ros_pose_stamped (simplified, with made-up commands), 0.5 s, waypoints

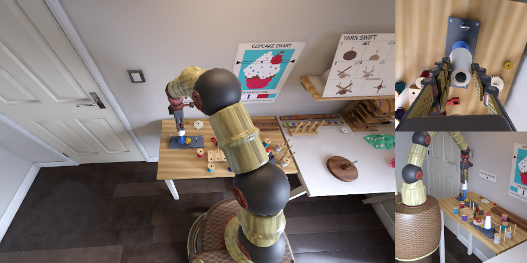R 640 221 205, 1 0 -100, 99 12 1, 35. Base. Camera 51 186 977, 57 -7 -82, -12 -99 0
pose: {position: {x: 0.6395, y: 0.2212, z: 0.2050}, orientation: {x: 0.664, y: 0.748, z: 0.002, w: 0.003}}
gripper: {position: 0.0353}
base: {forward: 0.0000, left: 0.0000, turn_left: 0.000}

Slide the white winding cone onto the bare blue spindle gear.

pose: {position: {x: 0.6395, y: 0.2212, z: 0.1350}, orientation: {x: 0.665, y: 0.747, z: 0.002, w: 0.000}}
gripper: {position: 0.0258}
base: {forward: 0.0003, left: 0.0003, turn_left: 0.000}
